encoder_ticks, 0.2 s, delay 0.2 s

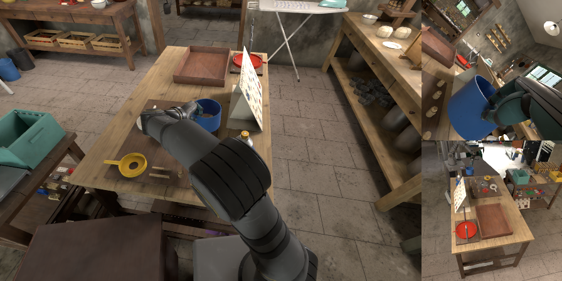R joints -58 26 -25 95 -61 61 111, 539 153 272, 34 -29 -90, 67 -60 44, 0, tips 12 34 105, 18 46 105, 3 47 105. Torso joints 571. Base. Head -6 49. Camera 17 152 741, 66 -7 -75, -10 -99 0
1385,2344,1758,3134,1352,2744,3305,0,12,34,105,18,46,105,3,47,105,571,0,0,2048,1982,2603

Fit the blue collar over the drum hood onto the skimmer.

1406,2251,1705,3236,1367,2847,3351,0,13,44,101,17,40,103,3,43,103,571,0,0,2048,1982,2603
